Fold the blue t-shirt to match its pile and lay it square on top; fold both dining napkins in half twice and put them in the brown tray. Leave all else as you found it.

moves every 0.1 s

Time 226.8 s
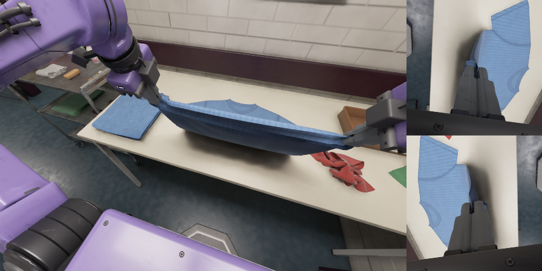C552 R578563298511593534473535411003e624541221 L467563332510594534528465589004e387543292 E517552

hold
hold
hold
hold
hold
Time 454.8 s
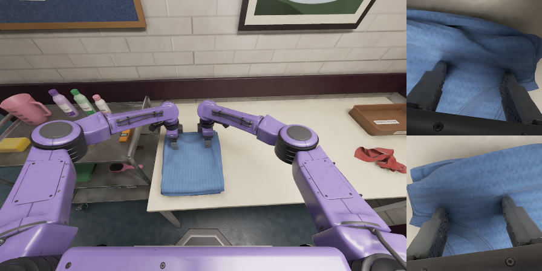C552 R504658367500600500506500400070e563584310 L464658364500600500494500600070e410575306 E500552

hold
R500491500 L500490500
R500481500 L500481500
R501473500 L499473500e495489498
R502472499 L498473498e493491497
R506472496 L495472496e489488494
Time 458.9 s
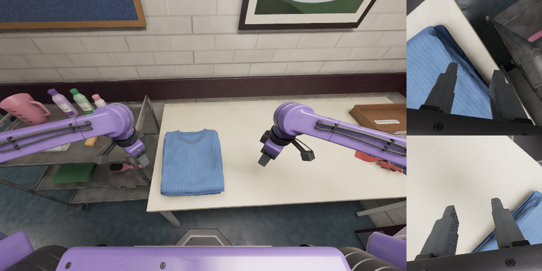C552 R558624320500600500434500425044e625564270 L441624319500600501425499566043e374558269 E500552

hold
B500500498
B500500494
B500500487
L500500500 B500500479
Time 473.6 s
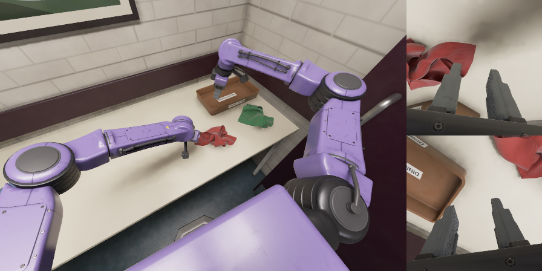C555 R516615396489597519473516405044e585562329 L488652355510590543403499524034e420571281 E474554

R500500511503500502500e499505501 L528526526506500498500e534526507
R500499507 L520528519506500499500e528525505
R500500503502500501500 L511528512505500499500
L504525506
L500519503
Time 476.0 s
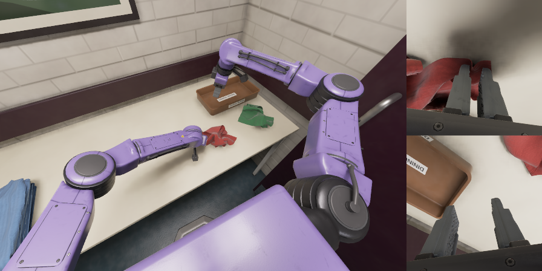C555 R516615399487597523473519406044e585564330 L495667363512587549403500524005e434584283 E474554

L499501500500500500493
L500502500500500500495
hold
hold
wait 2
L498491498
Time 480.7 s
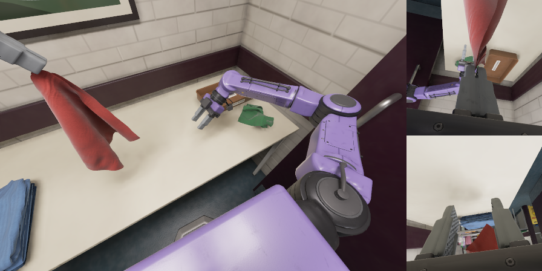C555 R492625356439571465550500413044e592576326 L425537317543587525450500587001e383539238 E474554

E532486
E563472
E587462
E591460
E572469
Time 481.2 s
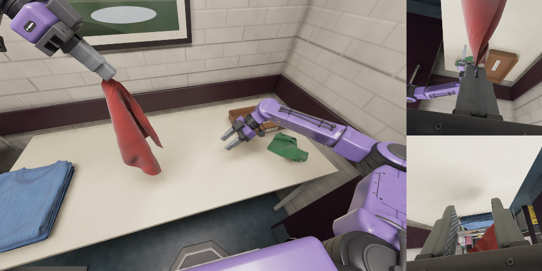C547 R529627351431571485521500402044e616579292 L453539334549587510478500598001e390541271 E492547

hold
hold
R500500500
hold
hold
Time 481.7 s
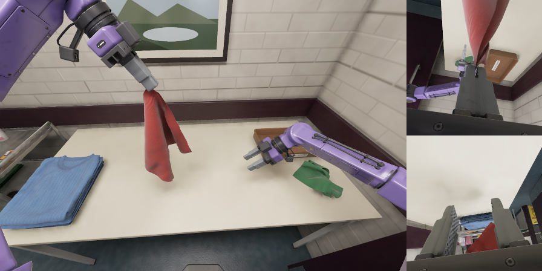C544 R546628345430571495507500400044e623580273 L469540339550587503493500600001e397542286 E500543

hold
hold
hold
hold
hold
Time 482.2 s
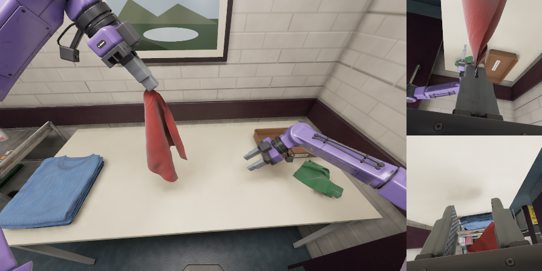C544 R546628345430571495507500400044e623580273 L469540339550587503493500600001e397542286 E500543

hold
hold
hold
hold
hold
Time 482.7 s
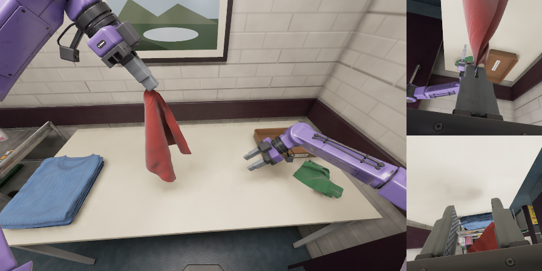C544 R546628345430571495507500400044e623580273 L469540339550587503493500600001e397542286 E500543

hold
hold
hold
hold
hold
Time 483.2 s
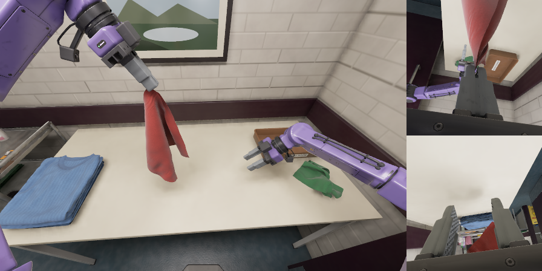C544 R546628345430571495507500400044e623580273 L469540339550587503493500600001e397542286 E500543

hold
hold
hold
hold
hold
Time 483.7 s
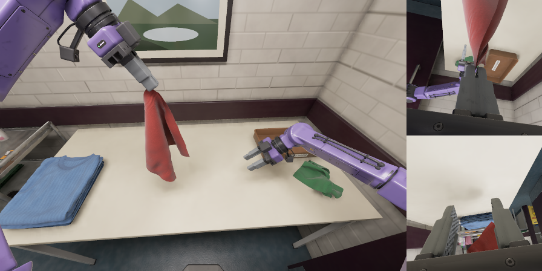C544 R546628345430571495507500400044e623580273 L469540339550587503493500600001e397542286 E500543

hold
hold
R485493499500500507516
R471486497499500513500
R461481496499500518500
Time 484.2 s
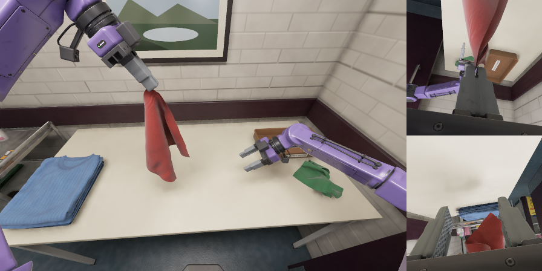C544 R539625344423563495507500400060e623580274 L469540339550587503493500600001e397542286 E500543

R460481496499500519500e495513506
R461481496499500519500
R461481496498500519500
R461480496499500519500
R460480496499500519500
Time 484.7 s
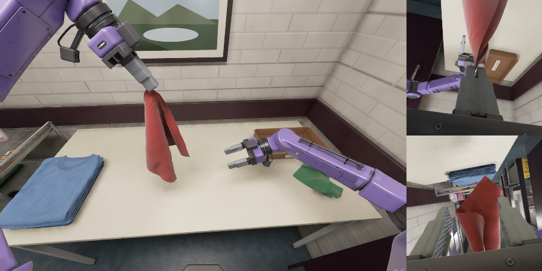C544 R521616342408538493507500400060e620586277 L469541339550587503493500600001e397542286 E500543

R460480496499500519500
R460481496498500519500
R461481497498500519500
R463482497499500517500
R475487498500501512500
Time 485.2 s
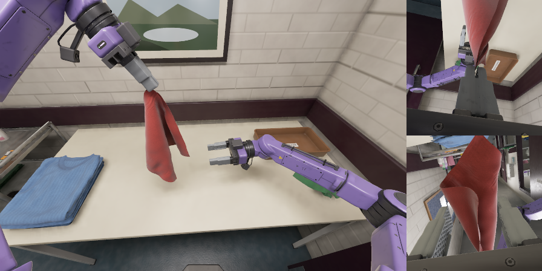C544 R503608341401510493507500400060e614593283 L469541339550587503493500600001e397542286 E500543

hold
hold
hold
hold
hold
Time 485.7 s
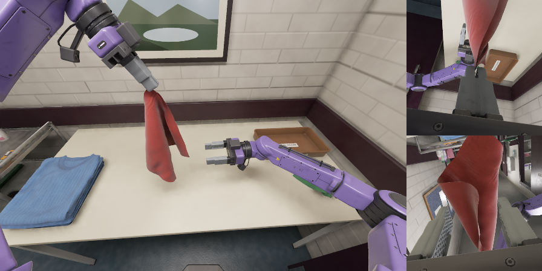C544 R502607341400507494506500400060e613595283 L469541339550587503493500600001e397542286 E500543

hold
hold
R489500499500500500484
R479499498500500501500
R471499497e486508512
R471498498500500501500
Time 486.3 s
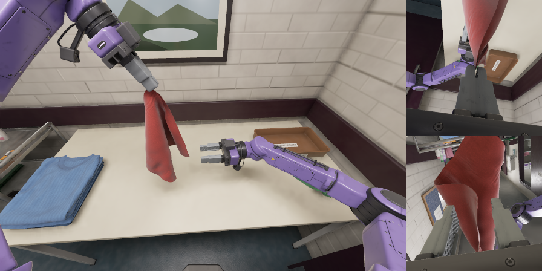C544 R495607340400506493507500400044e610596286 L469541339550587503493500600001e397542286 E500543

R471498498499500501500
R472498498499500502500
R472499498
R473499498500500501500
R481499498
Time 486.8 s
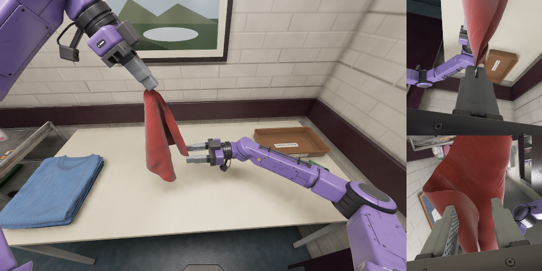C544 R483606340400504493507500400044e603598292 L469540339550587503493500600001e397542286 E500543

hold
hold
hold
hold
hold
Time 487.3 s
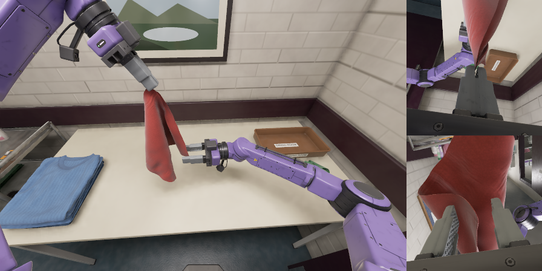C544 R480606339400504493507500400044e602598292 L469540339550587503493500600001e397542286 E500543

R499500500500500500460
R500500500500500500460
R500500500500500500465
hold
hold
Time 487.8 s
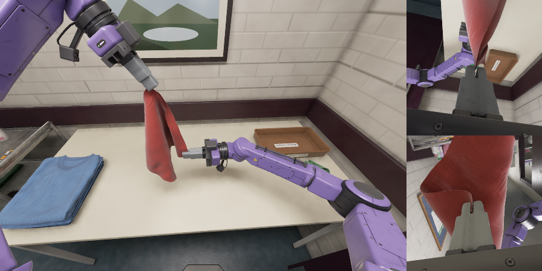C544 R480606339400504493507500400002e602598292 L469540339550587503493500600001e397542286 E500543

hold
hold
hold
hold
R508499499501500494500 L495504498
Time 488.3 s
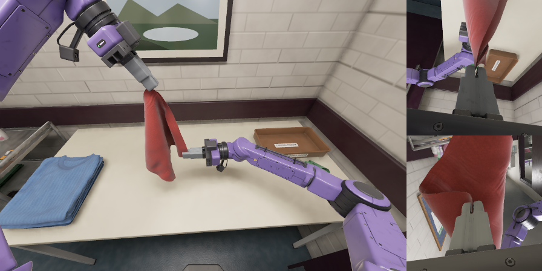C544 R480606339400504493507500400002e602598292 L469540339550587503493500600001e397542286 E500543

R516499499501500487500 L490509497
R522498499502500481500 L486513495
R523498498501500480500 L486513494
R522497497501500480500 L487514495
R522497497501499480500 L488515495
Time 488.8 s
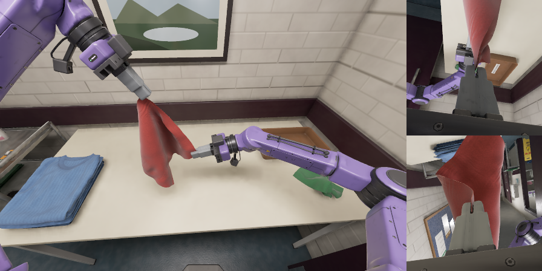C544 R490605338405532494506500400002e608582291 L463546337550587503493500600001e391546283 E500543

R521497498502499480500 L489516495
R520497498502499480500 L489516494
R520496497501500480500 L489517494
R520496497501500480500e501472495 L490518494
R519495496501500481500e498473496 L491518494
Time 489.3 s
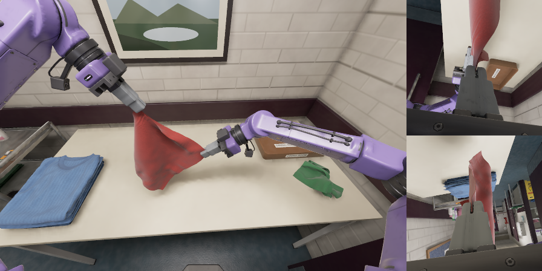C544 R499603337420560494507500400002e610566289 L458554335550587503493500600001e385551279 E500543

R519495497502500481500e496474497 L492519494
R518494496501500480500 L493520494
R518493496501500480500 L493520493
R518492495501500480500 L493521493
R518491495502500480500 L493522493e489516491
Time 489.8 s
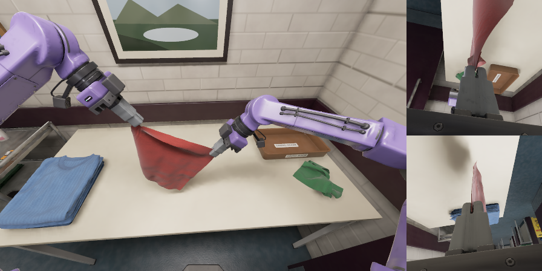C544 R508600335442582496507500400002e607554287 L455564332550587503493500600001e379557275 E500543

R517490495502500480500 L494524493
R516489495501500480500 L494525492
R515488495501500481500 L495526492
R514487494501500481500 L496527492
R513485494501500480500 L498529493
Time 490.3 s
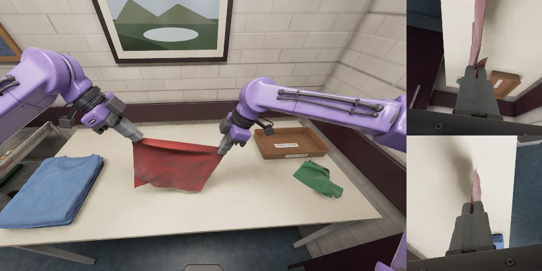C544 R515595333470595498506500400002e601541285 L453576328550586503493500600001e375563270 E500543

R512483494501499480500 L499532493
R511481494501499480500e477476496 L499535493
R510481494501500481500 L498535494
R507486496501500487500 L498524496
L498511498
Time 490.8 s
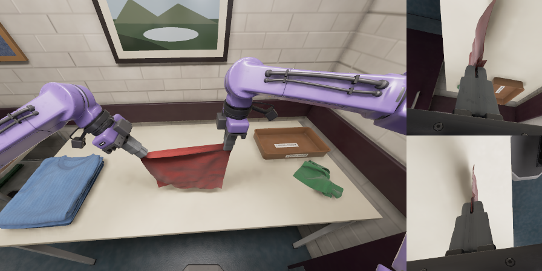C544 R519587330496600500507500400002e591530284 L453590325551586503493500600001e372568265 E500543

hold
hold
hold
hold
hold
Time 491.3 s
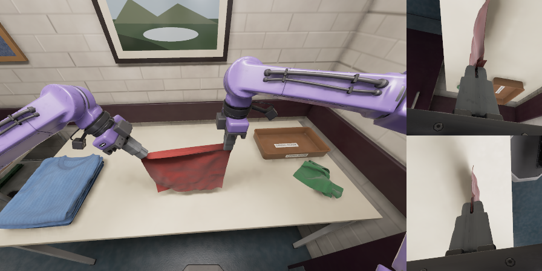C544 R519587330496600500507500400002e590530283 L453590325551586503493500600001e371568265 E500543

hold
R503501499 L497501499
R503507492 L499507492
R502514483 L500514483
R501521478 L500519479
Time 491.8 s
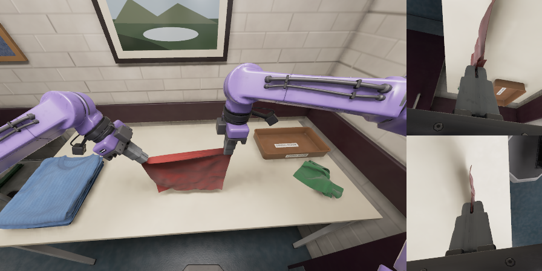C544 R519590326496600500507500400002e592530282 L454593321551586503493500600001e370569262 E500543

R500523479 L500522480
R500524488 L500524488
R501525497e504510507 L499524497
R501524506 L498523506
R500522511 L498521512
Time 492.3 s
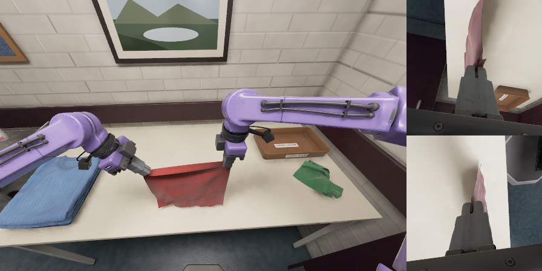C544 R519601323497600499507500400002e594533284 L454604319551586503493501600001e368572258 E500543

R499520517501500500500 L497520517501500501500
R499520521502500500500 L497519522502500501500
R499519526503500500500 L496518526503500501500
R499517529503500500500 L497516529503500501500e504506514
R498516531503500501500 L497515531503500501500e506508517
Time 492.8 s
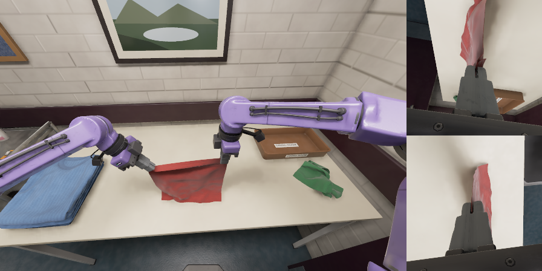C544 R518609334497600502507502400002e590537289 L453612329550586505494498600001e370574263 E500543

R498515531503500501500 L496514532503499501500e507506517
R498515531503500501500 L496514531503499501500
R499515530503500500500e491514513 L497515530503500501500
R499517528503500500500 L497516529503500501500
R499518527503500500500 L497517528
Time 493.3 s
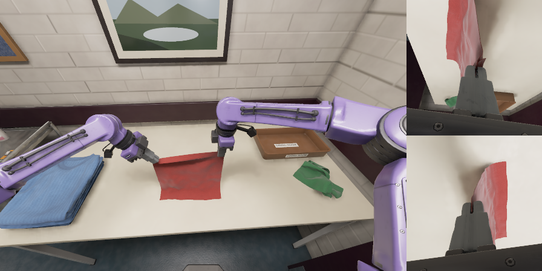C544 R517616348497600506507506400002e586543296 L452619343550586509494494600001e373576271 E500543

R499519526503500501500 L496518527502499501500
R499519526 L496518526503499501500
R499520525502500500500 L497518525
R499521524503500500500 L497519524503500501500
R499521524 L497520524
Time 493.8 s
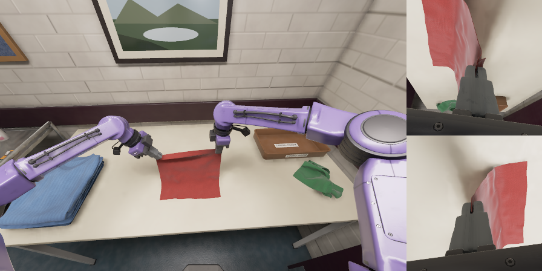C544 R516625359496600509507509401002e580549300 L451628354550586512494490599001e377578277 E500543

R500521523503500501500e492519510 L497521524502500501500
R499522523e491521510 L497521523502499501500
R500523522503500500500 L497521523503499501500
R500523522503500500500 L497522522
R500522520 L497522520502500501500e510511510
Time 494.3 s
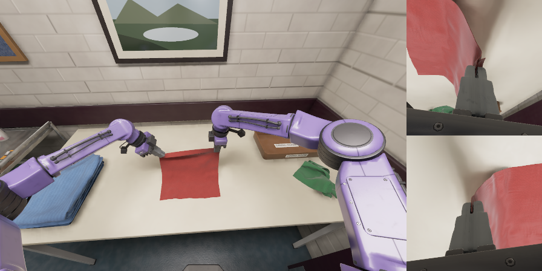C544 R515635369496599512507513401002e575557305 L451638364550586514493487599001e382582283 E500543

R500515514 L497515514e507511506
Le503506502
R501502501
hold
hold
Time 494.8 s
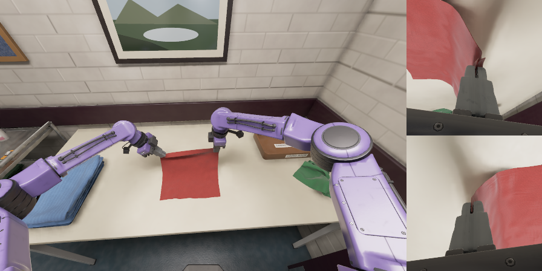C544 R515638372496599513507513401002e573560306 L451641367549586515494487599001e384585285 E500543

hold
R501501501
hold
hold
hold
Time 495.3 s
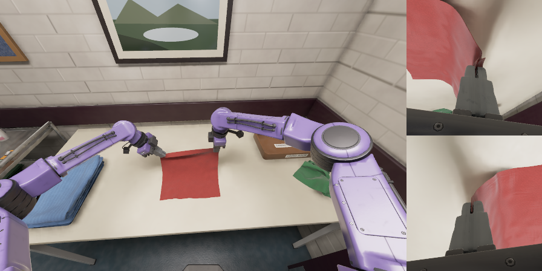C544 R515638372496599513507513401002e573560306 L451641367549586515494487599001e384585285 E500543

Le499490500
L499499501e500482502
Le500475502
Re501500500 Le502474503
Le503469503
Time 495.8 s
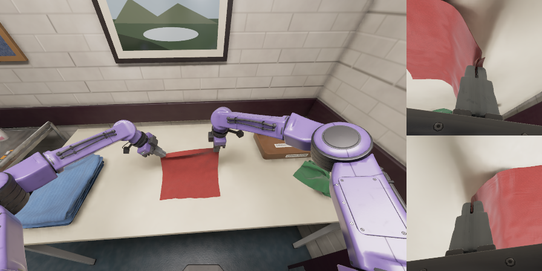C544 R515637372496599513507513401002e573560306 L451641367550586515494487599001e384579286 E500543

L498499501e505467503
Le508468505
Le510465505
Le510471504
Le512471504
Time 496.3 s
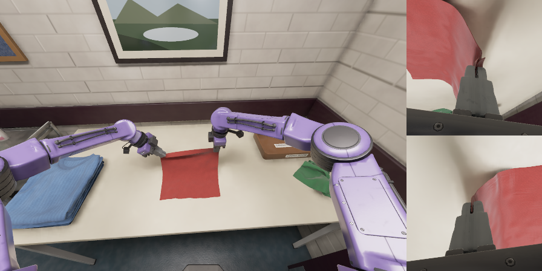C544 R515638372496599513507513401002e573560306 L451641367550586515494487599001e388565288 E500543

R501502498502500501500 L498500499502500501500e509475501
R500506491506500501500 L499503493506500501500e500482494
R500508485510500501500 L500507487510500501500
R500510480513500501500 L501509483512500501500
R500511479513500501500 L501509483513499501500
